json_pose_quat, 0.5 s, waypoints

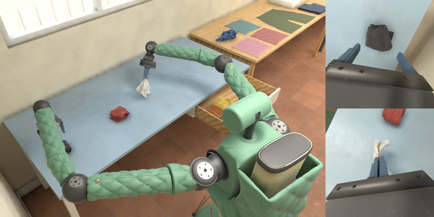R 948 65 976, -26 43 -87, 63 75 19, 3. L 756 761 941, 0 0 -100, -20 98 -1, 105. Base. Camera -438 757 2031, 64 -39 -66, -52 -85 -1
{"right": {"position": [0.948, 0.065, 0.976], "rotation": [0.196, -0.308, -0.916, -0.169], "gripper": 0.003}, "left": {"position": [0.756, 0.761, 0.941], "rotation": [0.002, -0.101, 0.995, -0.002], "gripper": 0.105}, "base": [0.000, 0.000, 0.000]}

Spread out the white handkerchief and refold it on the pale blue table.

{"right": {"position": [0.956, 0.048, 1.015], "rotation": [0.230, -0.469, -0.837, -0.161], "gripper": 0.001}, "left": {"position": [0.755, 0.762, 0.940]}}
